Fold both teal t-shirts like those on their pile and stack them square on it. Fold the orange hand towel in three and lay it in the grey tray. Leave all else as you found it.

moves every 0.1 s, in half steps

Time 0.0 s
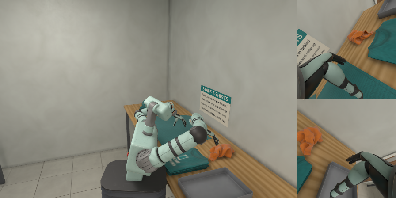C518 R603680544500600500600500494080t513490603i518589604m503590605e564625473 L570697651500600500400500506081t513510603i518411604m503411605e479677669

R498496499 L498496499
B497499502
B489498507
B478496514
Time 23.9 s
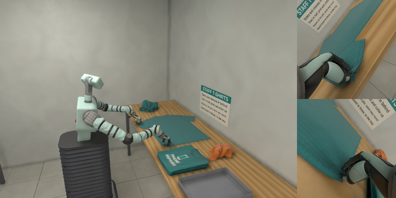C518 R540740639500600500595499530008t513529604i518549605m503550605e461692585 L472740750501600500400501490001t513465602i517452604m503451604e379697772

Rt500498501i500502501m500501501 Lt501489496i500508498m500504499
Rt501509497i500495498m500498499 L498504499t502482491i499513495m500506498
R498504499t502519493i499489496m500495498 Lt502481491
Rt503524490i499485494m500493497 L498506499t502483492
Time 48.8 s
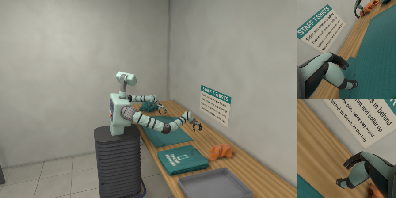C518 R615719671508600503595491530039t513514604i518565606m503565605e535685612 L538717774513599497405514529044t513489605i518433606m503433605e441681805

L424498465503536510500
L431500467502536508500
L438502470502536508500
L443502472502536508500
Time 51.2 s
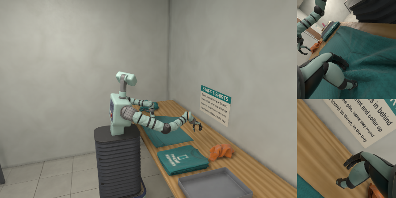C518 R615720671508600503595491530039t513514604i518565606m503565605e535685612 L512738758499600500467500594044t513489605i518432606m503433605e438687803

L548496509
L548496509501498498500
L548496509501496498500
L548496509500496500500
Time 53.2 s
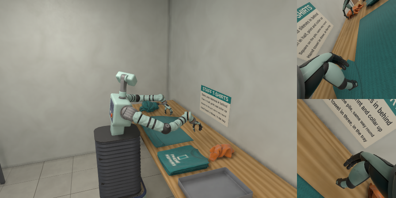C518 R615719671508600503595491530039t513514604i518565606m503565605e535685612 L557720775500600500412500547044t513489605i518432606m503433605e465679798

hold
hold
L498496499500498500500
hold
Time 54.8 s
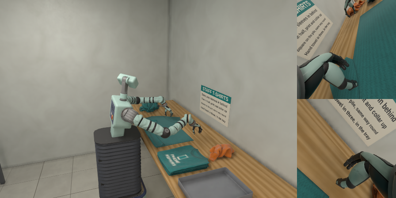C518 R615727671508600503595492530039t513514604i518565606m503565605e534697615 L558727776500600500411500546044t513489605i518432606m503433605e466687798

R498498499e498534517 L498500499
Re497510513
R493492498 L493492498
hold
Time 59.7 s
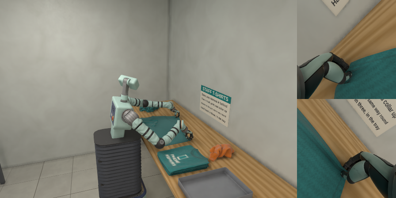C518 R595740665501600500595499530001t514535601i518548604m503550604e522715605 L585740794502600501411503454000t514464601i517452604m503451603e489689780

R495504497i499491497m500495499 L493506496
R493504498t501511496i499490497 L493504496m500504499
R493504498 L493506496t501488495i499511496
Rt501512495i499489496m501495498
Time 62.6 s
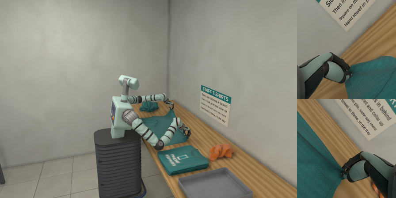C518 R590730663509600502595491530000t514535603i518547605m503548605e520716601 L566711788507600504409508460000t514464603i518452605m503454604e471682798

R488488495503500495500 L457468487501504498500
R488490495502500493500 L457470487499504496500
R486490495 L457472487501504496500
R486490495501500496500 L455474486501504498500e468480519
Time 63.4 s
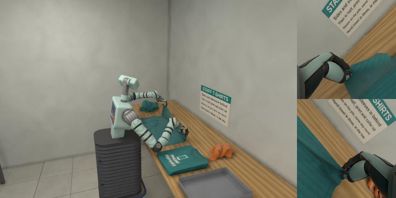C518 R585726662518598505594482529000t514535603i518547605m503548605e516718597 L547701782515599506407516466000t514464603i518452605m503454604e454675807

R492498492501500498500 L473486487500502500500
R495500495 L488492493500502500500
L496496495
hold
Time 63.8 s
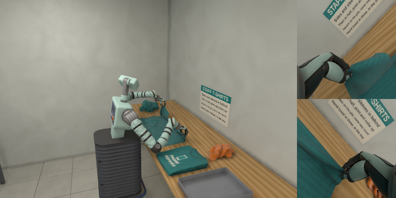C518 R584726661519598505594480529000t514535603i518547605m503548605e515719596 L543699781515599506407516467000t514464603i518452605m503454604e451674808

R499498496
hold
hold
hold
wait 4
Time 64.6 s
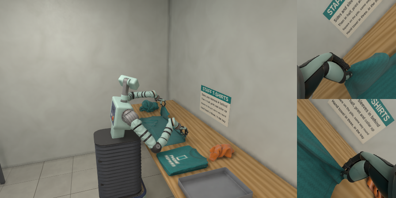C518 R583726661519598505594480529000t514535603i518547605m503548605e515719596 L543699781515599506407516467000t514464603i518452605m503454604e451673808

Re510480483
Re528446457
R498496499e539420446
Re540410450 L498496499
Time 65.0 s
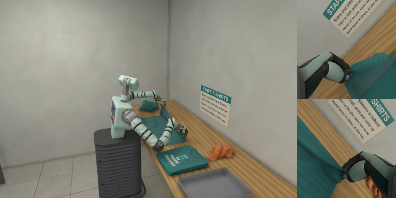C518 R584727661519598505594480529000t514535603i518547605m503548605e520708588 L543699781515599506407516467000t514464603i518452605m503454604e451673808

Re537408461
Re534408472
Re530410481
Re526414491
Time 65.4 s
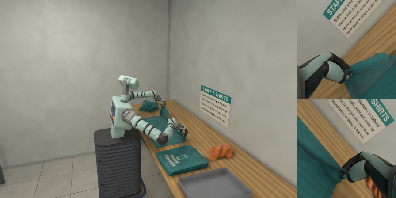C518 R583727661519598505594480529000t514535603i518547605m503548605e527688581 L543699781515599506407516467000t514464603i518452605m503454604e451673808

Re524418497
R499496498e518436503
Re509470504
hold
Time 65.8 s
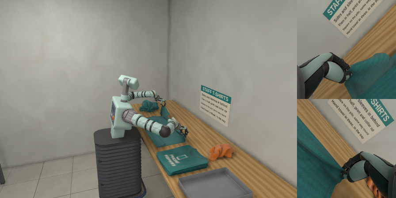C518 R584726661519598505594480529000t514535603i518547605m503548605e531675581 L543699781515599506407516467000t514464603i518452605m503454604e451673808

R498498499
hold
hold
hold
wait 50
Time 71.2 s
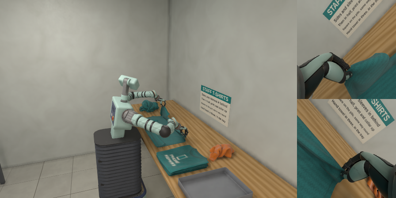C518 R584727661519598505594481529000t514535603i518547605m503548605e531675581 L543699781515599506407516467000t514464603i518452605m503454604e451673808

R500496500 B499500500
R504496501 B497500500
R509496502 B494500500
R511496503 B492500500
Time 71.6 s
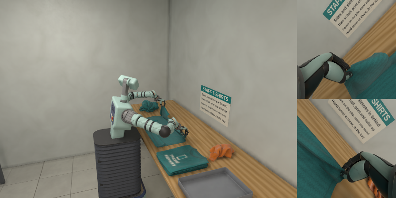C518 R584727661519598505594481529000t514535603i518547605m503548605e530675581 L542699780515599506407516467000t514464603i518452605m503454604e450673808

R514496505 B491500500
R518496505 L498496499 B489500500
R522498506 B487500500
R524496506 B486500500
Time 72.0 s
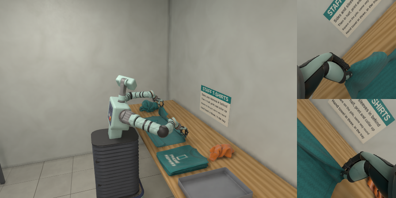C518 R584727661518598505594481529000t514535603i518547605m503548605e527676582 L537699779515599506407516467000t514464603i518452605m503454604e445673806

R524496506 B486500500
R525496508 B485500500
R527498509 B485500500
R527496507 B485500500
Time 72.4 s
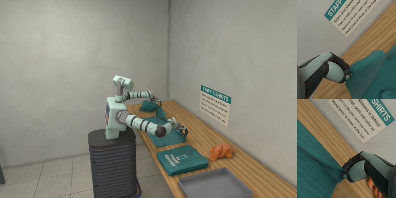C518 R584727661518598505594481529000t514535603i518547605m503548605e522677584 L530699777515599506407516467000t514464603i518452605m503454604e439673804

R527496507 B485500501
R522496506 B486500501
R520496505 B488500500
R520498505 B489500500
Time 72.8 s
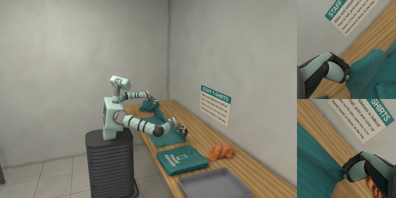C518 R583726661519598505594481529000t514535603i518547605m503548605e518677586 L525699775515599506407516467000t514464603i518452605m503454604e433673803

R518498505e507496517 B491500500
R511496503 B493500500
R507496502 B495500500
R504498501 B497500500
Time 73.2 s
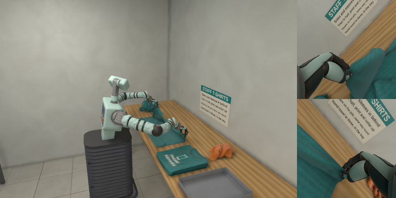C518 R583726661519598505594481529000t514535603i518547605m503548605e516677588 L522699774515599506407516467000t514464603i518452605m503454604e430673802

hold
hold
hold
hold
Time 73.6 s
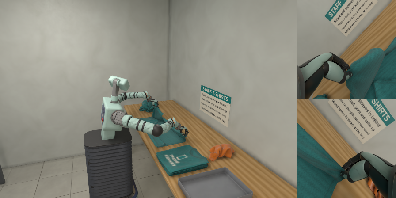C518 R584727661519598505594481529000t514535603i518547605m503548605e516677588 L522699774515599506407516467000t514464603i518452605m503454604e429673801

hold
hold
hold
R493498496501500498500 L493506498501500498500
R486496495503500495500 L486516494501500496500
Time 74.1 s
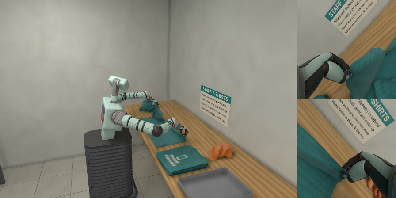C518 R583727661520598506593480529000t514535603i518547605m503548605e516677587 L521700774516599506407517467000t514464603i518452605m503454604e429674802

R479496493504500491500 L477524492502502493500
R475496490503500489500 L471530492504504491500
R475498490503500489500 L468534490504504491500
R476500490503500489500 L470536490502502491500
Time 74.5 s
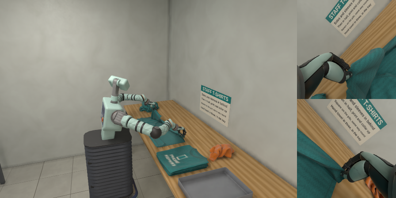C518 R579726660527596508592472529000t514535603i518547605m503548605e513679582 L516707773522597508408523469000t514464603i518452605m503454604e422676803

R477504492504500491500 L470536490502504491500
R478506494504500491500 L470536490502504491500
R479508493503500489500 L470536490502504491500
R479512493503500489500 L468536490504506493500
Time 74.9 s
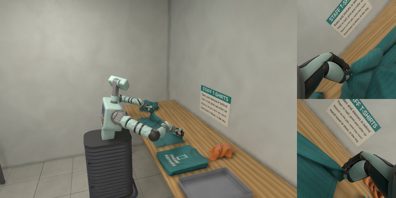C518 R574728658535593511589464528000t514535603i518547605m503548605e510682579 L510716770529595508409530472000t514464603i518452605m503454604e413680803

R479514493504500491500 L468536490504506493500
R481512493504500491500 L471536492502504491500
R484512494502500493500 L473536491502502491500
R484514496502500493500 L473536491502504493500
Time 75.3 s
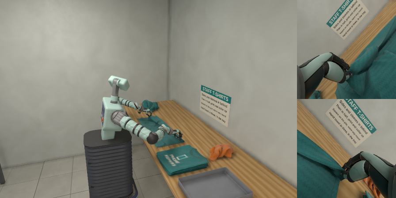C518 R571731657541590513586457527000t514535603i518547605m503548605e507687576 L504724769535593510410537476000t514464603i518452605m503454604e406685802

R486516495502500493500 L473538491502504493500
R486516495501500496500e493510498 L475538492502502493500
R489512497501500496500 L482528495500502494500
R493506496 L486518495501502496500i499513495
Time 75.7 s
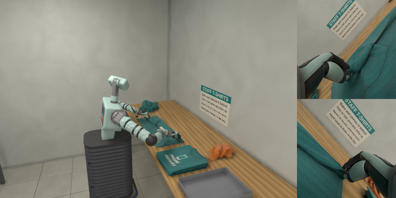C518 R568735656545588514584453526000t514535603i518547605m503548605e505690575 L499732767540591510412541479000t514464603i518452605m503454604e399690799

R497502497
hold
hold
Lt501485494
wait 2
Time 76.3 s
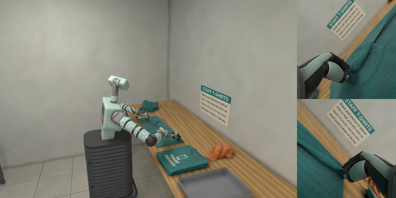C518 R568736656545588514584453526000t514535603i518547605m503548605e505690575 L498734767541591510412542479000t514464603i518452605m503454604e398691799

L498498501m500504498
Lt501485493i499514494
L498498501
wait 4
R499496502496498509500t501515494i499488495m500494498 L499494496498500507500t501486494i498513495
R499494502495498520500t500508497i499493497m500497499 L500492494495500514500t500493497i499508497m501501500
